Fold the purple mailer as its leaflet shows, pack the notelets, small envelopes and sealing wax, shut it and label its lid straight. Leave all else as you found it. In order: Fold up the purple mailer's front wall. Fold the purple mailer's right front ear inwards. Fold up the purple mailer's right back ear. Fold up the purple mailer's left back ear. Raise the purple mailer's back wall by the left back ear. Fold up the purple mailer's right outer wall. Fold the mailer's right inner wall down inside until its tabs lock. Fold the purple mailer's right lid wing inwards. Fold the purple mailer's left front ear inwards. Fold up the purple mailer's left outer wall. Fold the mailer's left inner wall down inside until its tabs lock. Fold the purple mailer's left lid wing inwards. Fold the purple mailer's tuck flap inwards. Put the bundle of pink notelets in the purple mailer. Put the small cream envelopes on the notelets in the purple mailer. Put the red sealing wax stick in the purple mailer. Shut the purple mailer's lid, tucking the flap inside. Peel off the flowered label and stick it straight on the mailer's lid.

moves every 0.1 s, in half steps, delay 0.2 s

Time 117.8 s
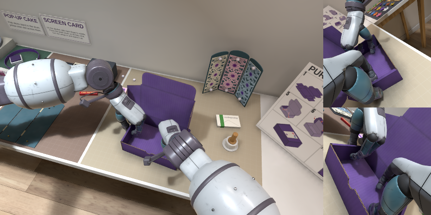C550 R510681350505599511485490598025t521526653i522589655m509554593e566605221 L475674365498600501407498537000t521454653i526429651m509444579e347615341

L492436504498484499500t500505500i499495500m500500501e473472511
L482452506496476499500t500513501i497485503m500501506e461476507
L474470507496468499500t500518501i497480504m500502509
L472482508497464497500t500518500i497479503m500502509
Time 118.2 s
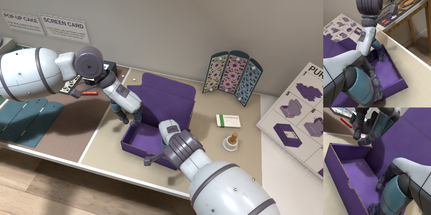C550 R510681349505599511485490598025t522526653i522589655m509554593e566605221 L473661365501600500404501527004t521459653i525424652m509445580e341610342

L472490506497462497500m500500507
L474490507497462497500t500506500m500499505
L472490508497462497500i499499500
Rt504500501 L471492507497462497500m500500502
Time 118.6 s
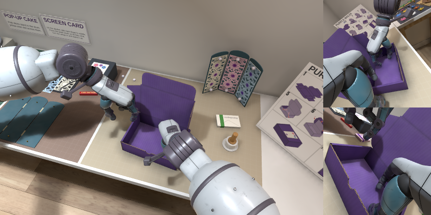C550 R510681350505599511485490598025t522526653i522589655m509554593e566605221 L467656366503600498400502500031t521476653i522404655m509446591e331610340

L468492507496462499500i499502500m500500501
L470490509496462499500i500503500
L472490508497462497500
L472490508498460499500
